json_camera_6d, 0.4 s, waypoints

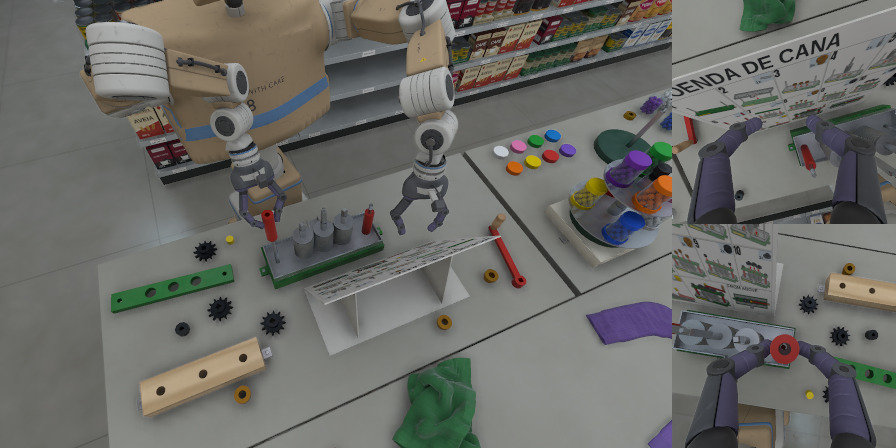R -158 -10 830, 21 83 52, -87 40 -30, 22, tips 0 -19 146, 0 19 146. L 181 8 797, 0 74 67, -99 10 -11, 51, tips 0 34 146, 0 -34 147. Base. Camera 944, 3 -54 -84
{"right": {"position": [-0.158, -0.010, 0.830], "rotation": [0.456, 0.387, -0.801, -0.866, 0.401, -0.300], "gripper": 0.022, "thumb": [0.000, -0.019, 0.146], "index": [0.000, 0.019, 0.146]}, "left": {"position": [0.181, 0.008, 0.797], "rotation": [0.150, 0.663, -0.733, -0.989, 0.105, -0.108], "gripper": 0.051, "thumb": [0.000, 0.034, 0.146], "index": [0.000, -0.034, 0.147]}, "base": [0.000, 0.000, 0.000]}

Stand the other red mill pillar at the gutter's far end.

{"right": {"position": [-0.161, 0.030, 0.892], "rotation": [0.455, 0.392, -0.800, -0.866, 0.405, -0.294], "gripper": 0.007, "thumb": [0.000, -0.011, 0.143], "index": [0.000, 0.007, 0.142]}, "left": {"position": [0.182, 0.008, 0.797], "rotation": [0.151, 0.664, -0.733, -0.989, 0.104, -0.109], "gripper": 0.051, "thumb": [0.000, 0.034, 0.146], "index": [0.000, -0.034, 0.146]}, "base": [0.000, 0.000, 0.000]}
